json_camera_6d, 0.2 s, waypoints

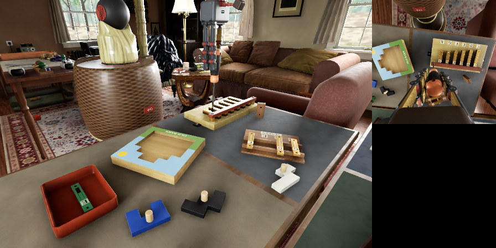R 93 -206 686, 2 91 42, 62 -34 70, 34. Camera 348, -1 -90 -43
{"arm": {"position": [0.093, -0.206, 0.686], "rotation": [-0.780, -0.249, 0.573, 0.625, -0.344, 0.701], "gripper": 0.034}}

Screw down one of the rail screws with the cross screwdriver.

{"arm": {"position": [0.092, -0.205, 0.686], "rotation": [-0.741, -0.270, 0.615, 0.671, -0.335, 0.661], "gripper": 0.025}}
